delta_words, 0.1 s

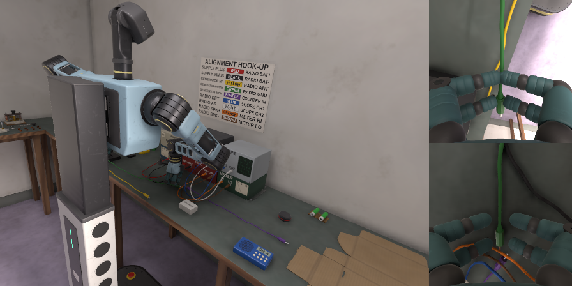R -153 615 1062, -1 100 -1, 20 1 98, 20, tips 19 -18 109, 19 18 109, -19 18 109, -19 -18 109. L -584 573 1201, 0 100 0, -40 0 -92, 0, tips 19 5 107, 19 -6 107, -19 -11 108, -19 11 108. Base. Camera 1403, 3 32 95, 100 -10 0

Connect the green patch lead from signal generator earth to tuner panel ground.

R down 18 tipaway 0 close 1t500499500i500500500m500500500r500500500 L right 0 open 1t500493495i500511491m500513490r500487491 B500500500
